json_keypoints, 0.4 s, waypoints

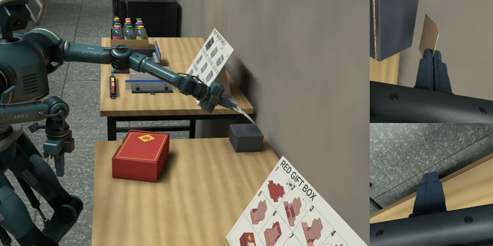R 340 -331 924, 0 0 -100, 0 100 0, 0. L 816 263 958, 85 29 -43, 41 14 90, 0. Base. Camera 900 -1560 1682, -13 90 -41, 99 17 4
{"right": {"points": [339.5, -330.8, 1043.6, 339.7, -341.1, 923.7, 339.6, -321.1, 923.6]}, "left": {"points": [714.1, 228.5, 1010.3, 820.5, 264.7, 967.1, 812.2, 262.0, 949.1]}, "base": [0.0, 0.0, 0.000]}

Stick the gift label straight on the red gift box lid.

{"right": {"points": [429.3, -225.7, 1051.8, 433.0, -235.8, 931.8, 425.7, -217.1, 931.7]}, "left": {"points": [596.0, 151.7, 1006.4, 705.6, 177.2, 963.5, 697.1, 175.3, 945.5]}}
